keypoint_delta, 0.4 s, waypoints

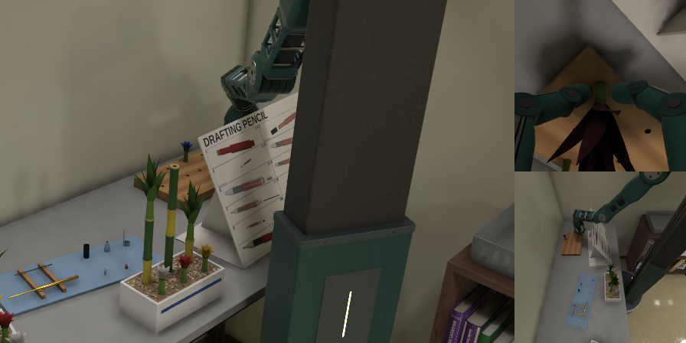R 46 923 1996, 0 100 0, -37 0 -93, 24, tips 0 -20 153, 18 10 153, -18 10 153. Base. Camera 988, 4 43 90, 100 -10 0

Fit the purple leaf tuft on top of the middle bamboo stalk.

R500500500496499491504499509t500505500i496498500m505497500
